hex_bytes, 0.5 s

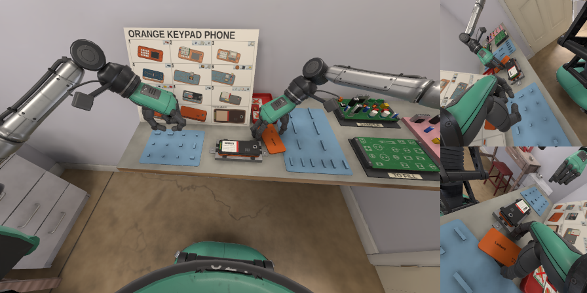R 165 418 362, 6 100 0, -97 6 -24, 71, tips 15 1 124, 24 87 125, 7 87 125, -10 40 61, -21 39 57. L -146 333 306, 0 100 1, -100 0 1, 5, tips 18 -33 107, 18 -62 108, 6 -43 74, -10 -40 66, -21 -39 59. Base. Head 5 46. Camera 432, -1 80 60, 100 1 0

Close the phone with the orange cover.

7C27EB7897D07F07FE4CB7FD84C80F8008008008008008008017FD82D80380481D800800800800800800F25800800800800800800800800800800800800800800800800800800800800
